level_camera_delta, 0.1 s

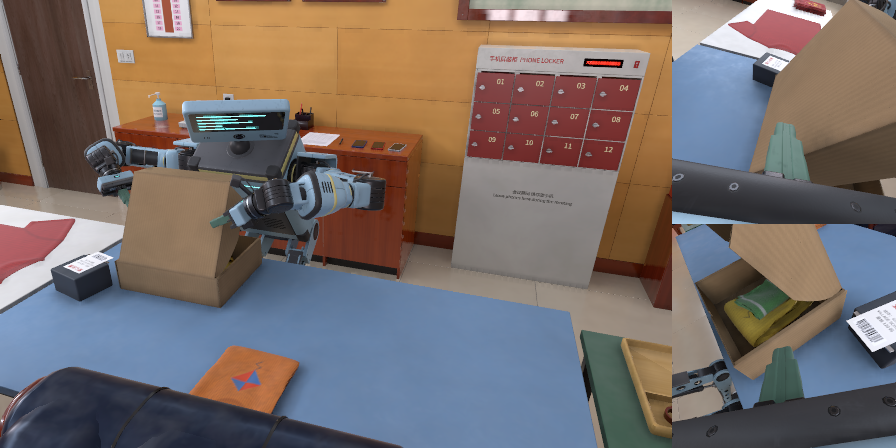R -665 593 1448, 59 59 -55, -68 0 -73, 0. L -318 528 1173, -85 47 24, 27 1 96, 0. Base. Camera 1536, 0 41 91, 100 -1 0

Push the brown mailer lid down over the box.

R499498500504502505500 L475504512499500500501 B500500500
